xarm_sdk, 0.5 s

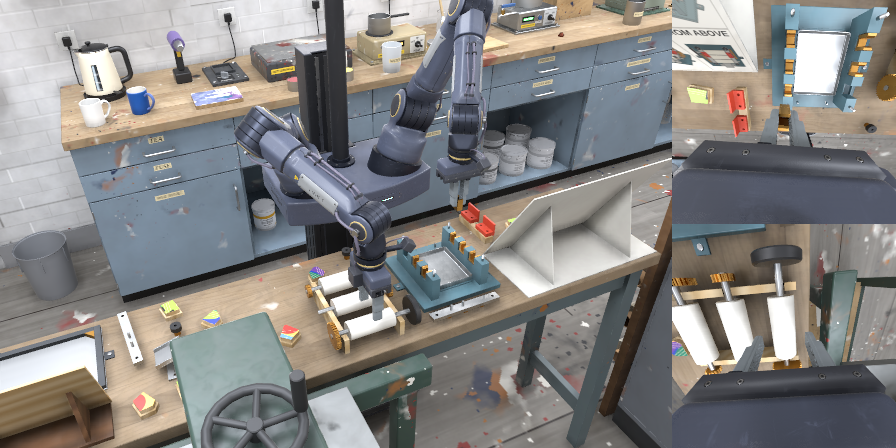R 588 -189 101, -1 0 -100, 100 0 -1, 59. L 402 148 176, 0 1 -100, -5 -100 -1, 14. Base. Camera 1437 -579 964, -77 29 -57, 38 92 -5
right.set_servo_cartesian([587.7, -188.6, 100.6, -179.6, -0.1, 90.2])
right.set_gripper_position(459)
left.set_servo_cartesian([401.8, 148.0, 175.9, -179.7, 0.1, -3.1])
left.set_gripper_position(112)
base.move(0.0, 0.0, 0.0)

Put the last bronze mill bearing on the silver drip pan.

right.set_servo_cartesian([587.8, -188.7, 100.6, -179.6, -0.1, 90.2])
left.set_servo_cartesian([413.6, 30.5, 160.1, -179.8, 0.1, -0.7])
left.set_gripper_position(3)
base.move(0.1, 0.1, 0.0)
